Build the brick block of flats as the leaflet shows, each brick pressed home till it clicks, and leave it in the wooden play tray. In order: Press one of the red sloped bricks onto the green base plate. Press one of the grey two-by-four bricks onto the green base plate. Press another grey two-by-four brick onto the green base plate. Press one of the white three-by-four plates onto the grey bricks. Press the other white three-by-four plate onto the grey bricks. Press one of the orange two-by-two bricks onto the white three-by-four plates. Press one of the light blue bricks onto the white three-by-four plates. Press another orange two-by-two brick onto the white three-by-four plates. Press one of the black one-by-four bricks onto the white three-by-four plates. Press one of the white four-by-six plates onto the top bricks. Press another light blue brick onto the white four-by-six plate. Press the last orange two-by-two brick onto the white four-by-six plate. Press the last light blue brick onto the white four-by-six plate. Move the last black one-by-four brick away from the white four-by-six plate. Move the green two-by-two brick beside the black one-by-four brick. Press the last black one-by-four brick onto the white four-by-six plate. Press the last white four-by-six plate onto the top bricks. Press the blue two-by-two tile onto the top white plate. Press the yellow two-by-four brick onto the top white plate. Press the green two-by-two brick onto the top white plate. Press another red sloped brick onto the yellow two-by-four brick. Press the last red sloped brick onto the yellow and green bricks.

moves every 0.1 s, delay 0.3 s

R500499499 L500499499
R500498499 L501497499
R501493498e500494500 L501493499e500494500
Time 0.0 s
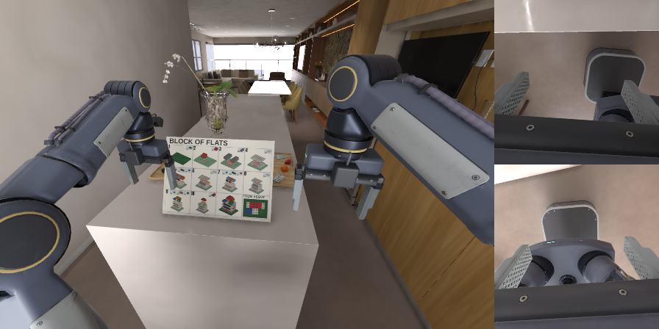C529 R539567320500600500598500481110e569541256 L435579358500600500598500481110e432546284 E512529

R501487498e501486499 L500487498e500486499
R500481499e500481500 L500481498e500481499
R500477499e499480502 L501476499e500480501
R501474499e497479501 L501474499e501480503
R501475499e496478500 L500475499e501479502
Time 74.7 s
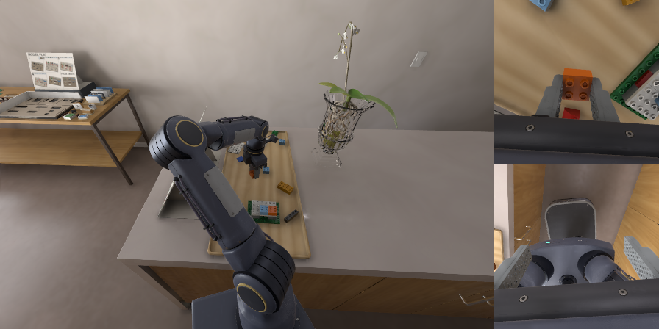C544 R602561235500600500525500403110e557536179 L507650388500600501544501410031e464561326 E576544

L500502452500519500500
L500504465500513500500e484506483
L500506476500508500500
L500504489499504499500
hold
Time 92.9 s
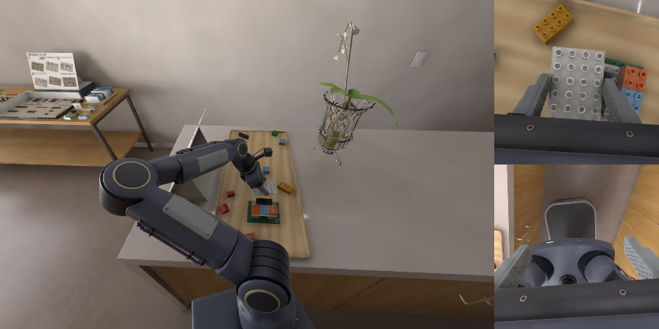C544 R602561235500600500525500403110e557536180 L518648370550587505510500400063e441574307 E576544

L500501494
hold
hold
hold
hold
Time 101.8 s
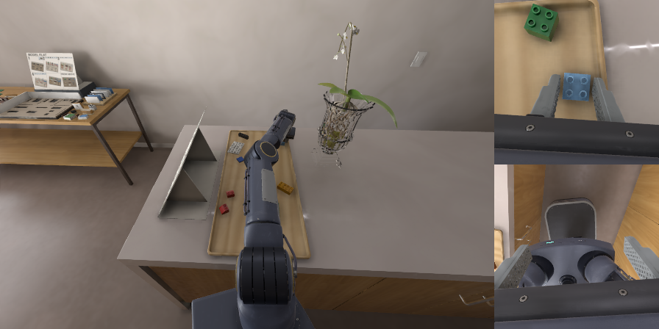C544 R602562234500600500525500403110e557536179 L548665467510587548598500480038e511606366 E576544

hold
hold
hold
hold
hold
L499496499
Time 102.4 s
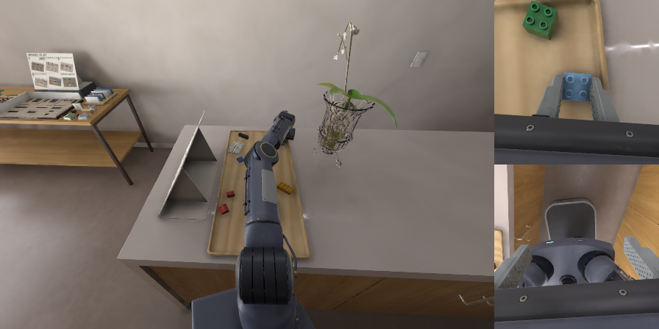C544 R602562235500600500525500403110e557536179 L548665467510587548598500479031e511607367 E576544

L499485499
L499474495501501500500
L497476483500505500500
L493482471500508500500
L490486460500512499500
L490487449499517499500
L489489443499521499500
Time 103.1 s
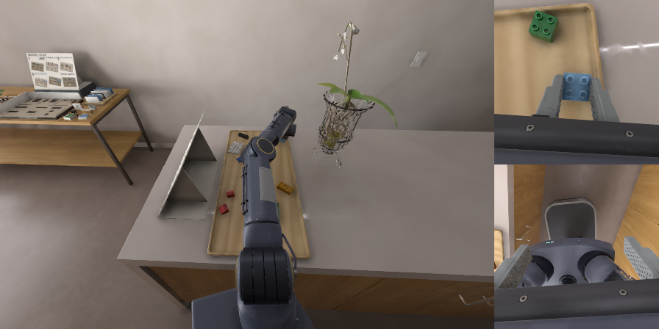C544 R601562234500600500525500403110e556536179 L548658464511587548597501477031e506600365 E576544

L489490440499522500500
L488491439499522500500
L488492440499522499500
L488492439499522499500
L488493440500522499500
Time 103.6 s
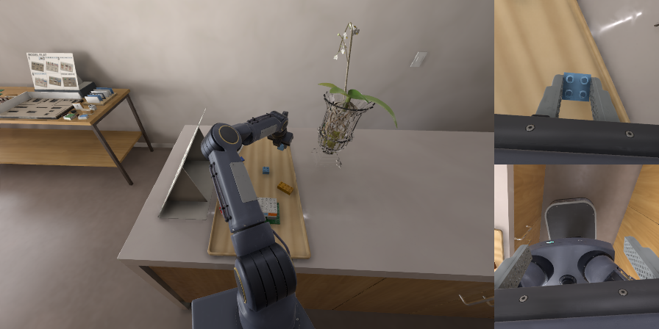C544 R602562234500600500525500403110e557536179 L542652437526587542585500447031e479581353 E576544

L487493438500523500500
L487493438499522500500
L488494439499522499500
L487495438499523499500
L487496439500522499500
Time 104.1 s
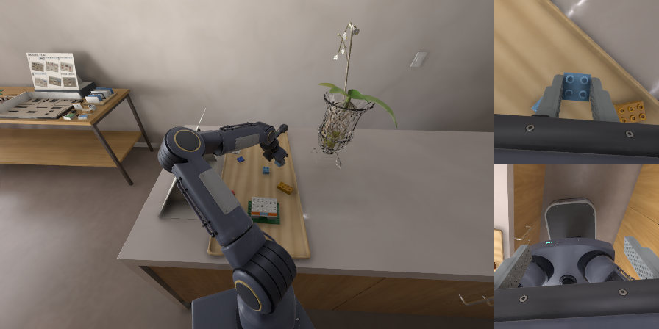C544 R602562235500600500525500403110e557536179 L536648404541587528556501417031e459574335 E576544

L487496438500522500500
L487497440500522500500e474520469
L488499444499521499500
L490501455499516499500
L492503468499509500500
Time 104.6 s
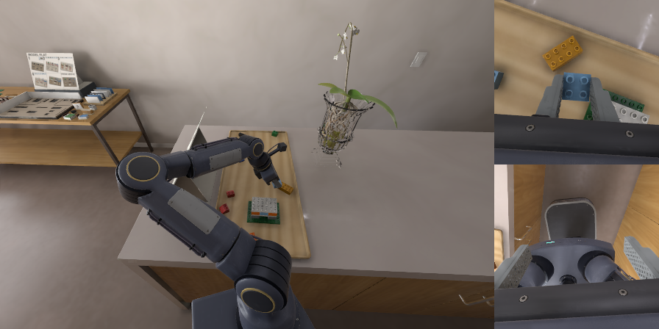C544 R602562235500600500525500403110e557536179 L530646374549587512523500403031e442578316 E576544

L496504481500505500500
hold
hold
hold
L499499499
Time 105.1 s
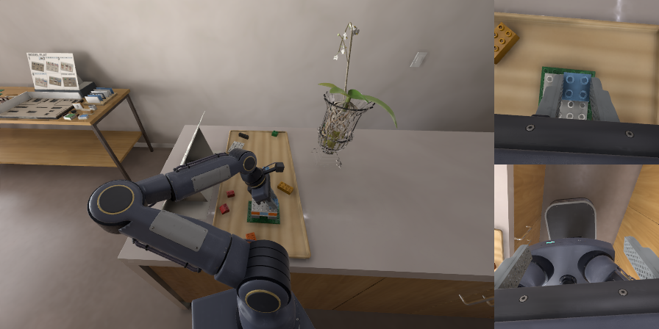C544 R602562235500600500525500403110e557536180 L525647350550587497494500400031e434586304 E576544

L499502498
L500505498
R500500499 L500506499
L500505499
L500505499
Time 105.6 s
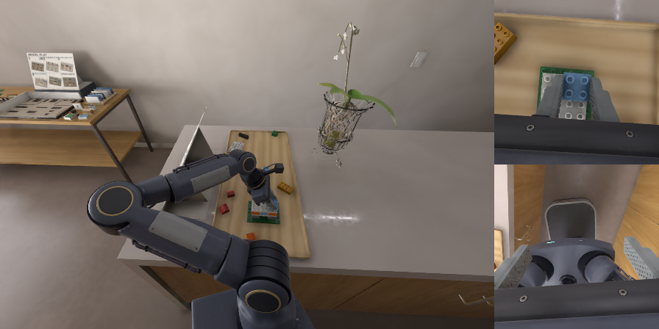C544 R602562235500600500525500403110e557536180 L525648349550587497494500400031e434586304 E576544

L500506499
L501508499
L501510499
L501509499
hold
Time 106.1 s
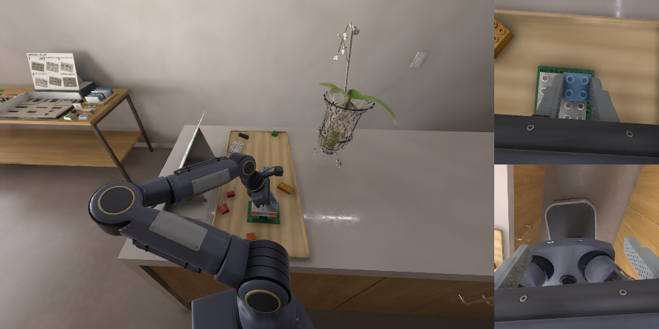C544 R602562235500600500525500403110e557536180 L525651349550586497494500400031e434587305 E576544

L501509499
hold
L501508499
L500504499
L499500499499500501510
L499499499499500501508
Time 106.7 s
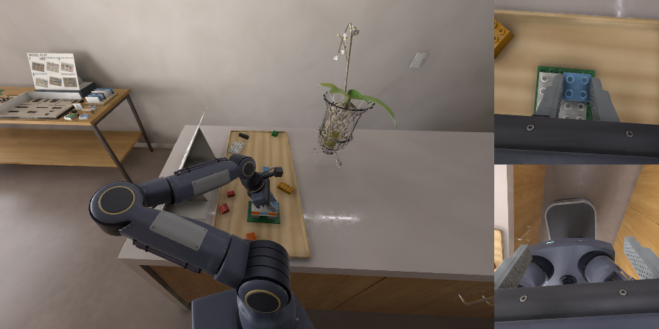C544 R602562235500600500525500403110e557536180 L525651350551586498494501400031e434587305 E576544

hold
hold
hold
hold
L500497499
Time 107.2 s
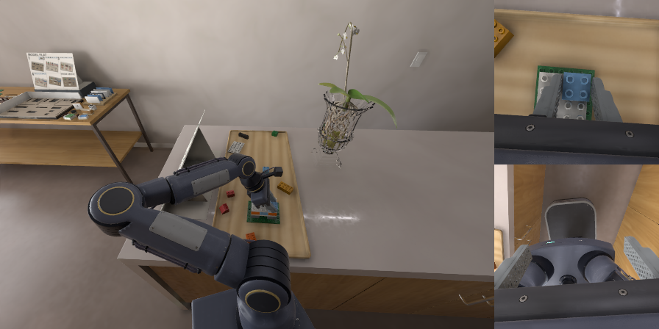C544 R602562235500600500525500403110e557536180 L525651349551586497494500400035e434587304 E576544

L500488499
L499478498500500501503e501494495
L491475490500497506500e502484483
L480478482501493511500e505475469
L466489482500490516500e509471463
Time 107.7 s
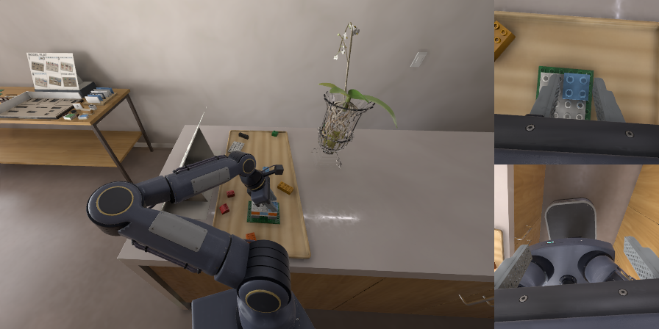C544 R602562235500600500525500403110e557536179 L525647349550587497494500400039e434586304 E576544

L457502486499488520500e512472466
L460517485498488521500e514473476
L471528479497489519500e516474487
L485530472497491515500e518476496
L495528468498493512500e518477502
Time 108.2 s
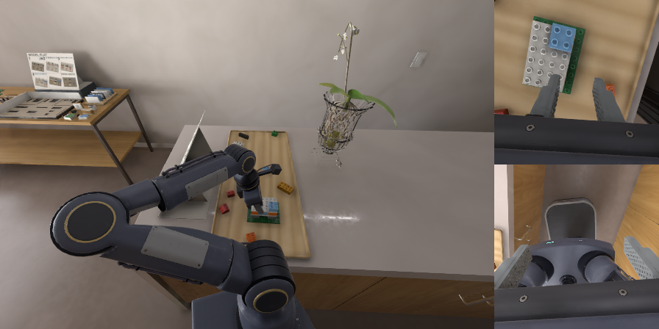C544 R602562235500600500525500403110e557536180 L509642342524597503511500401040e438573288 E576544

L499522472498495508500
L501514480499497504500
L501507490
hold
hold
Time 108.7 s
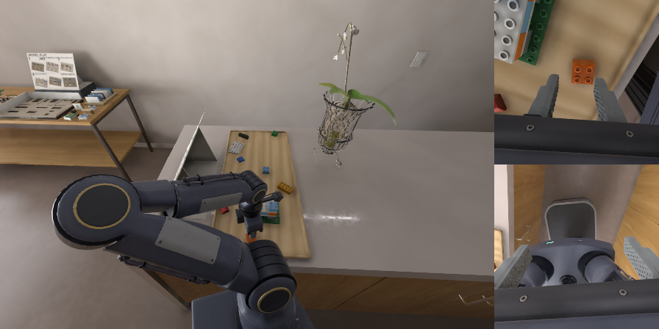C544 R602562235500600500525500403110e557536180 L503656328502600500525500403042e447561286 E576544

hold
hold
L500507500500500501500
L500514500
L500518500
L500518499
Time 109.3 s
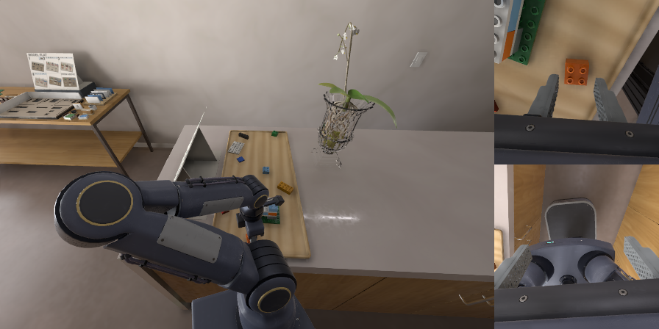C544 R602562235500600500525500403110e557536180 L503658326500600500526500403042e448560287 E576544

L500512499
L500506499500500500460
hold
hold
L499500500
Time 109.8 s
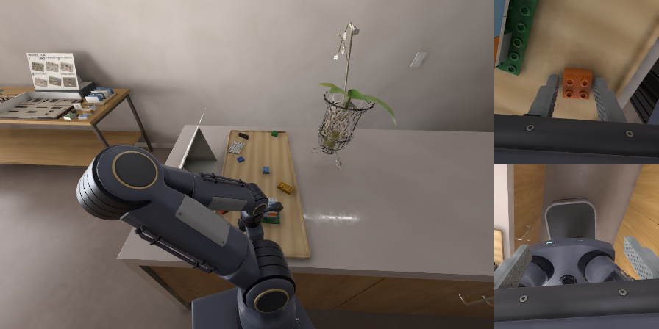C544 R602562235500600500525500403110e557536179 L503666326500600500526500403042e453556296 E576544

hold
hold
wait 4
L500498499
L500487499e490506485
L500476502e485509476
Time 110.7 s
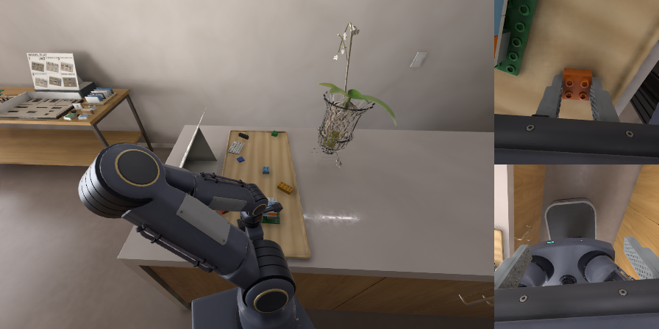C544 R602562235500600500525500403110e557536180 L503667326500600500526500403031e454555297 E576544

L499470513500502500500
L500468526500504500500
L504465536500506500500
L510461538500508500500
L519455525500512500500e504499519
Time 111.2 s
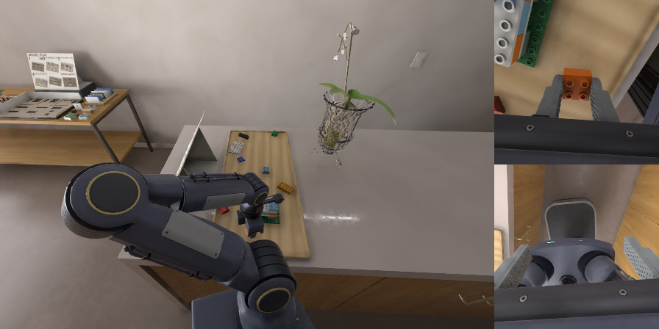C544 R602562235500600500525500403110e557536180 L503658329500600500524500403031e449558290 E576544

L526457511500514500500e504499517
L523484513500513500500
L518512521500511500500
L510524517500508500500
L504522507500505499500
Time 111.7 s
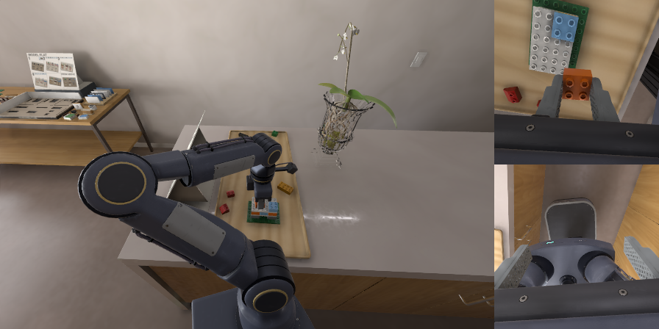C544 R602562235500600500525500403110e557536180 L512636344500600500504500400031e451558297 E576544

L500513501
hold
hold
hold
L500502499
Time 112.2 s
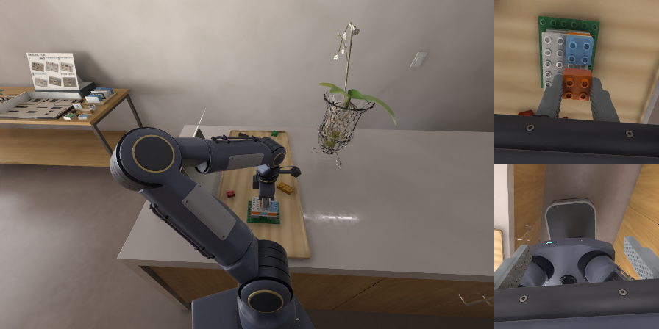C544 R602562235500600500525500403110e557536179 L515645350500600499494499400031e458555307 E576544

L500505499
L500509499501500501500
L500510499
L501509499
L501507499
L500505499
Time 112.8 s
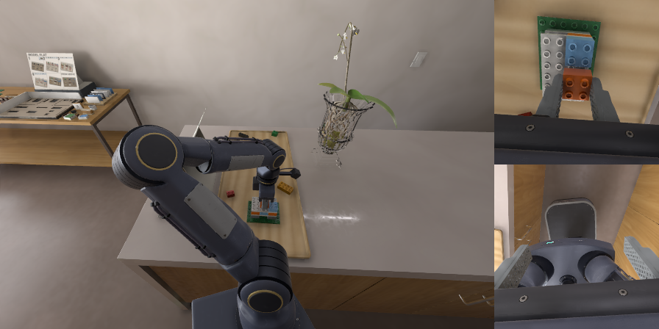C544 R602562235500600500525500403110e557536179 L515648350500600500494500400031e460554308 E576544

L500504499
L500508499
L500512499e502501507
L500510499e501503506
L500510499e502501504
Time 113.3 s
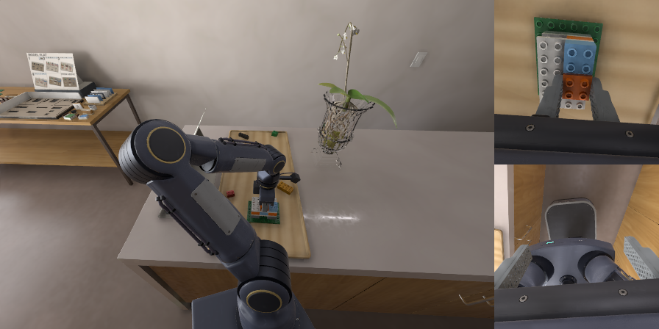C544 R602562235500600500525500403110e557536179 L516652350499600500494500400031e462553310 E576544

Le502500503
hold
L500509499
L500505499
L500500499499500499510
L500499499500500499508
hold
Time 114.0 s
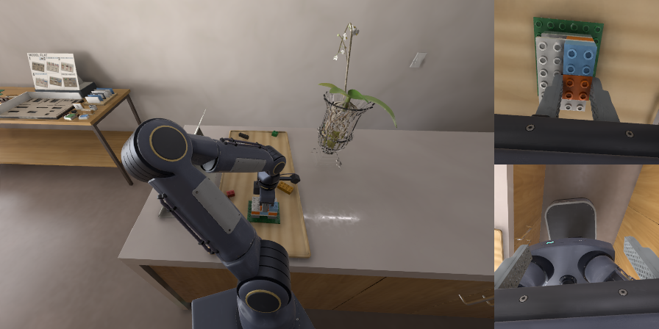C544 R602562235500600500525500403110e557536180 L516652350499600500494500400031e462553312 E576544

hold
hold
L499499499
L499497499
L500488499
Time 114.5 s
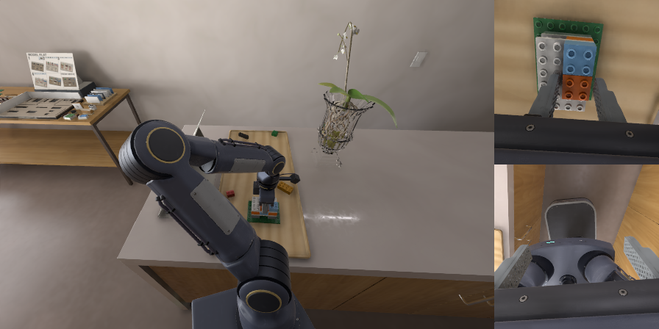C544 R602561235500600500525500403110e557536180 L516652350500600500494500400039e461554310 E576544

L500479502500500500503
L501480516
L504487533
L506495547e523496529
L506501555e523502537
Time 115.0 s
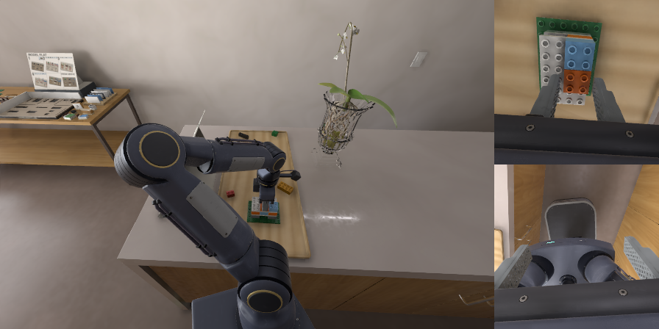C544 R602562235500600500525500403110e557536180 L516647350500600500494500400039e459554308 E576544

L506505558e519512542
L506508558e512524544
L505510557501499500500e508532544
L505513555
L505516551
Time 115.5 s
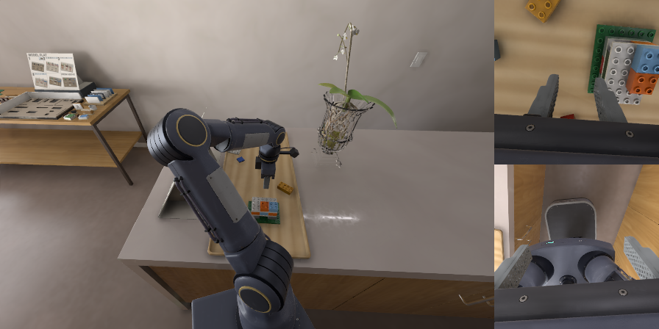C544 R602562235500600500525500403110e557536179 L518646376500600499494499400042e469556324 E576544

L505518544
L503518531
L502517518
L500510507
hold
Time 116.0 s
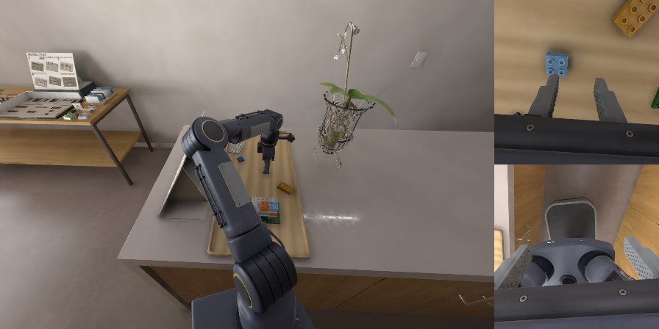C544 R602562235500600500525500403110e557536179 L521653405500600499494499400042e474574346 E576544

L499499499500499500500
hold
hold
hold
hold
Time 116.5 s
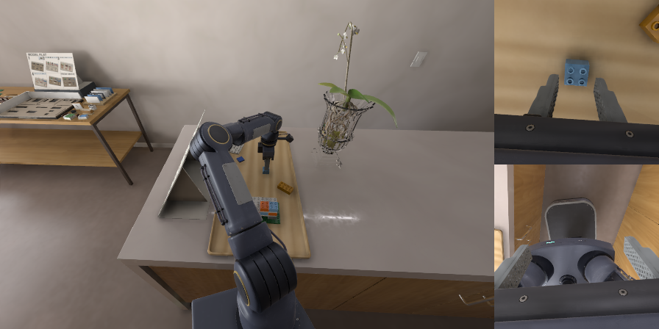C544 R602562234500600500525500403110e557536179 L522658410500600500495500400042e475579350 E576544

hold
L499499498
hold
L499498499
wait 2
L500506499
L499513499
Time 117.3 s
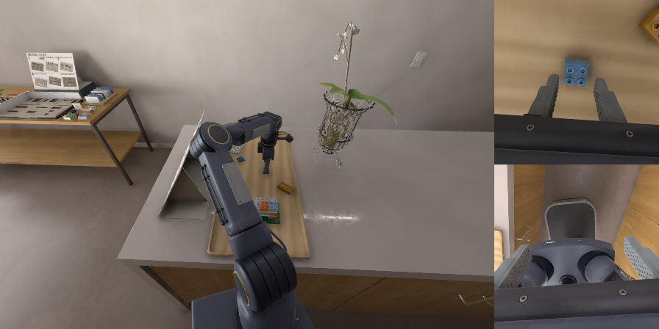C544 R602562235500600500525500403110e557536179 L522658410500600500495500400042e475579350 E576544

L499517499
L500517499
L500512499
L499506499501500500460
L499502499
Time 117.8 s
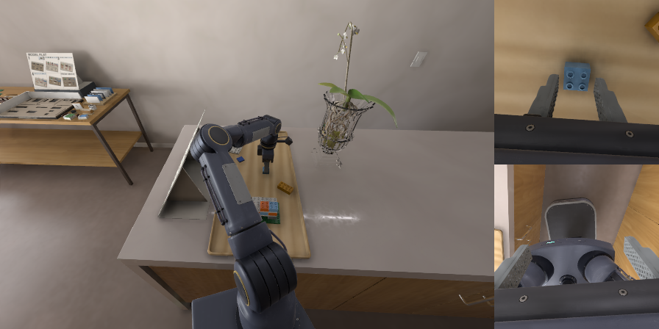C544 R602562235500600500525500403110e557536179 L522663410500600499495499400042e475582351 E576544

hold
hold
hold
hold
hold
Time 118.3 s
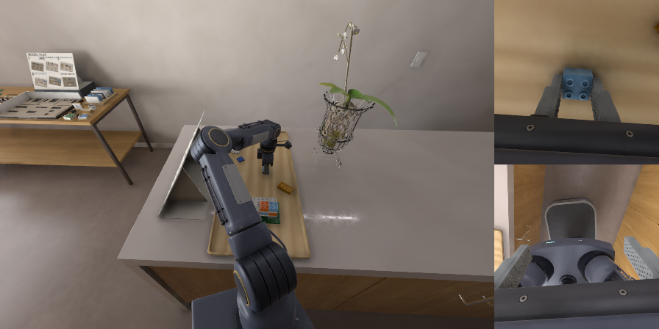C544 R602562235500600500525500403110e557536179 L522667410500600500495500400032e475584352 E576544

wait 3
L500497499
L500486499
L499475496
L496470484
L492471470
L489473457499501500500
L487476448
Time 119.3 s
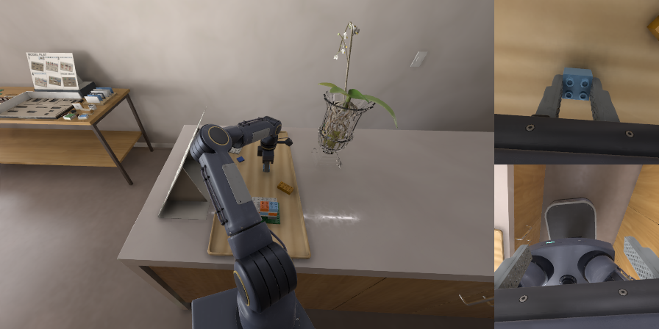C544 R602562235500600500525500403110e557536179 L522661410500600500495500400031e475581350 E576544

L486479444
L485482442
L486486442e488473451
L486488442e480485452
L486491445e474496456
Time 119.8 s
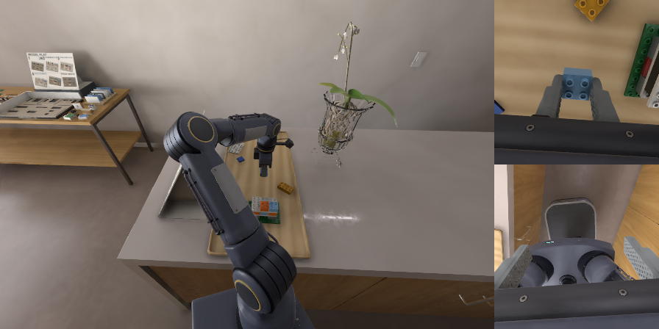C544 R602562235500600500525500403110e557536179 L516647386500600500495500400031e469561330 E576544

L488496450e474504461
L490502461500501500500
L493507474
L497506487
hold
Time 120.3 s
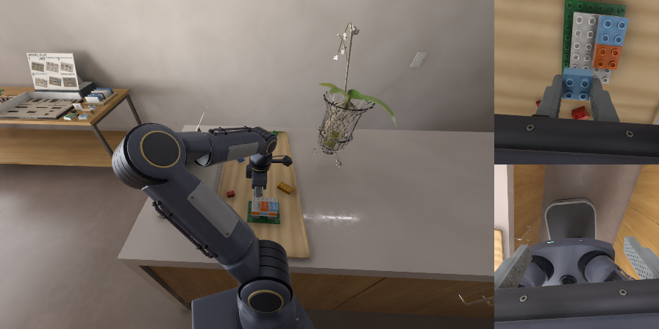C544 R602562235500600500525500403110e557536180 L509643357500600500495500400031e459554306 E576544

hold
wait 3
L500500500
hold
hold
hold
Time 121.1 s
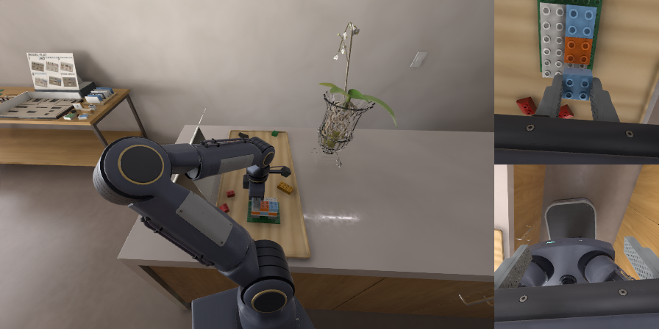C544 R602562235500600500525500403110e557536180 L507645350500600500494500400031e455555301 E576544

L499503500
L499507500
L500509499
L500510499
L501509499
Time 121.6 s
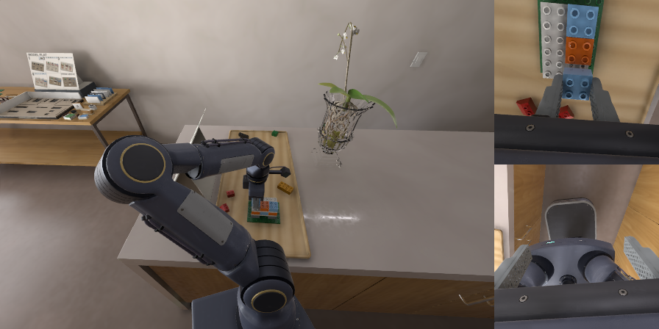C544 R602562235500600500525500403110e557536180 L507645350500600500494500400031e456555301 E576544

L501507499
L500505500
L500505499
L500509499
L500513499
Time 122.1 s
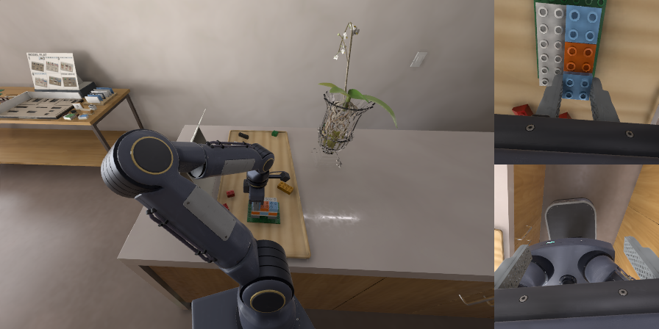C544 R602562235500600500525500403110e557536180 L508651350500600500494500400031e458554304 E576544

L500511499
hold
hold
hold
L500506499
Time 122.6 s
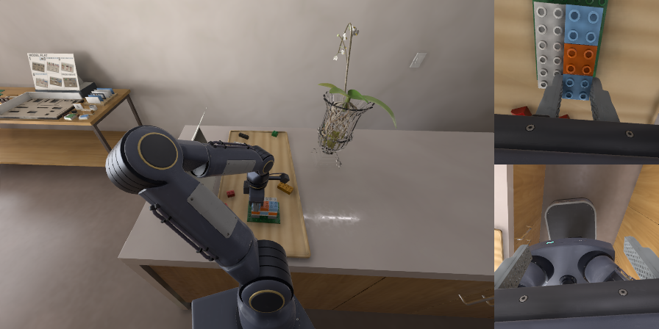C544 R602562235500600500525500403110e557536180 L508653351499600501494500400031e459553306 E576544

L500501499500500500510
L500500499500500500508
L500499499
hold
L499497499
L499488499
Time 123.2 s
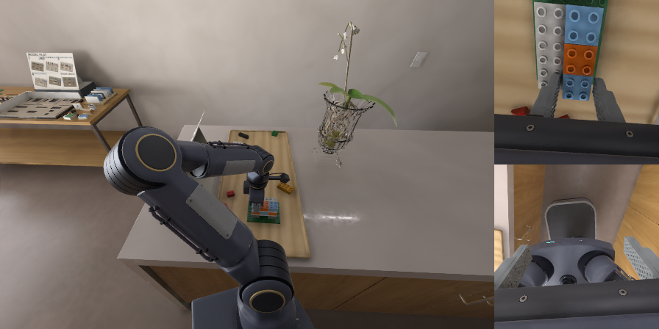C544 R602561235500600500525500403110e557536180 L508652350499600500494500400041e459553305 E576544

L500479501500498500537
L499481511500491500500
L497488521500483500500e510494508
L497495525500472500500
L497498525500464500500
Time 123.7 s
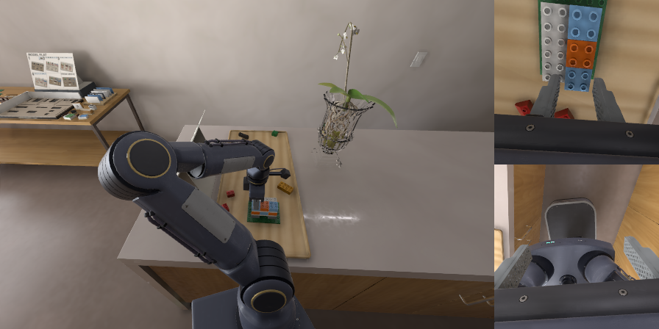C544 R602561235500600500525500403110e557536180 L508647351500600500497500400039e458553302 E576544

L497499524500461500500
L497499524500461500500
L497500524501460500500e531489513
L497500524501460500500e528493514
L496500524500460500500e524497515
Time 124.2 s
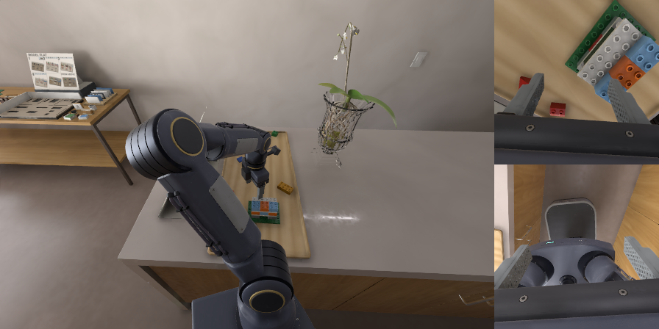C544 R602562235500600500525500403110e557536179 L506645365499600499555500416076e469547307 E576544

L496500524500460500500e514502517
L497501524501460500500e503507518
L496501524501460500500
L496501524501460500500
L497501524500459500500
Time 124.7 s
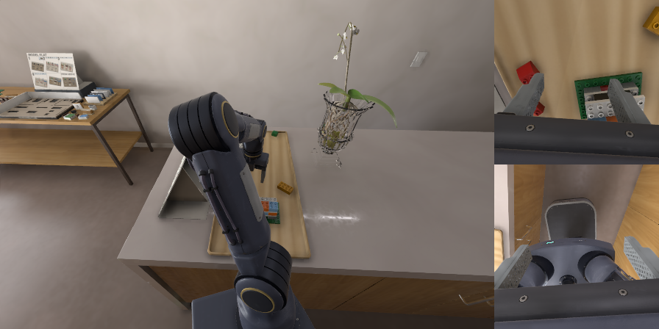C544 R602562235500600500525500403110e557536179 L504645379500600499598500478076e483544316 E576544

L497501523500460500500
L496501523501459500500
L496501523501459501500
L497501523500460501500
L497501524501461500500e496517518
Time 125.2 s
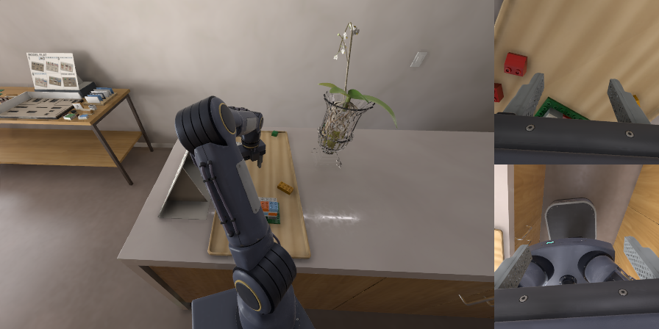C544 R602562235500600500525500403110e557536179 L502646393500600499585500552076e481551326 E576544

L497502524501460499500e491520518
L497502523500460498500e492520517
L498501523500461495500e491521516
L499501524501460493500e491519513
L498501524502461491500e495513510
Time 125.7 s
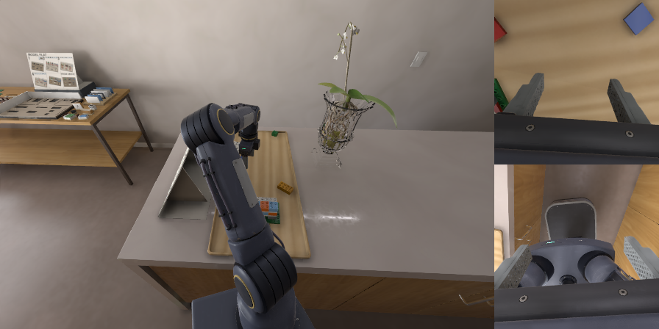C544 R602562235500600500525500403110e557536179 L501647406501600499525501597076e479559336 E576544

L499502525504461490500e495511507
L499502525505462491500e492511504
L498501525506462492500
L496501526507461493500
L496500528509462494500
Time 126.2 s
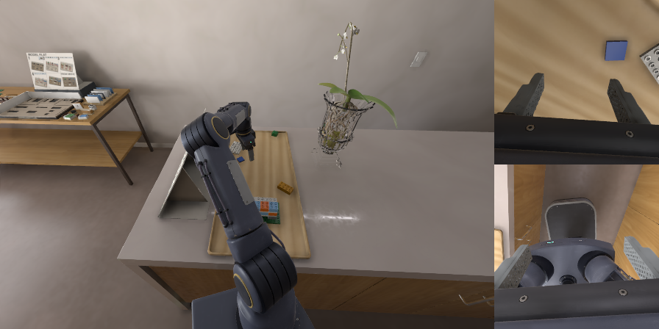C544 R602562235500600500525500403110e557536179 L500649420514599508451500587076e475568342 E576544

L496501532511464494500
L495502545516477492500
L494504559522491491500
L493505566525497491500
L495505566525500492500
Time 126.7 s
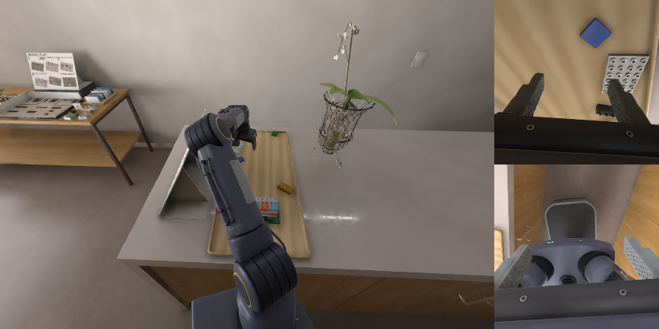C544 R602562235500600500525500403110e557536179 L498650438513593534407500536076e476569344 E576544

L495504560524500493500
L495505553522500493500
L495507539515500496500
L496508525509500498500
L499504511
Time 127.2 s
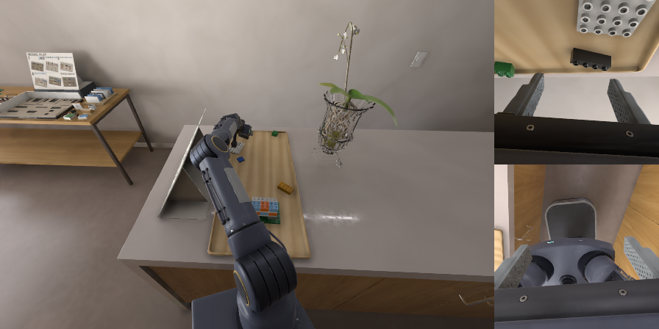C544 R602562235500600500525500403110e557536179 L495653469523570568405501532076e473592354 E576544

L499501503
hold
hold
hold
hold
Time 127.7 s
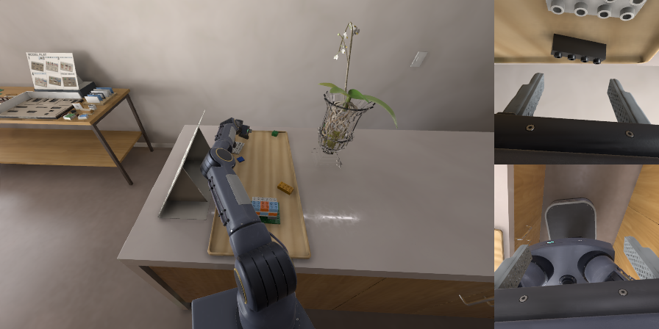C544 R602562234500600500525500403110e557536179 L494656482526558577405500532076e476608359 E576544

L500499498
hold
L499498498
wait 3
L500505498
L500512498
L500518498
L500518498
